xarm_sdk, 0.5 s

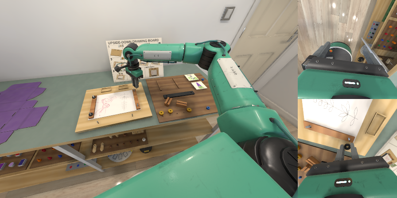R 638 -155 84, 0 0 -100, 94 34 0, 21. L 200 603 44, 0 -1 -100, 98 -19 0, 110. Base. Head -23 46. Camera 127 -30 486, 64 -28 -72, -39 -92 0
right.set_servo_cartesian([638.4, -154.5, 84.2, -179.8, 0.0, 109.7])
right.set_gripper_position(160)
left.set_servo_cartesian([199.6, 602.9, 43.6, 179.9, 0.8, 79.1])
left.set_gripper_position(850)
base.move(0.0, 0.0, 0.0)
head.move(-23.1, 45.7)

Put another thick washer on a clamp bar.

right.set_servo_cartesian([644.0, -140.2, 79.1, -179.8, 0.2, 111.3])
right.set_gripper_position(3)
left.set_servo_cartesian([199.7, 602.8, 43.6, 179.9, 0.7, 79.1])
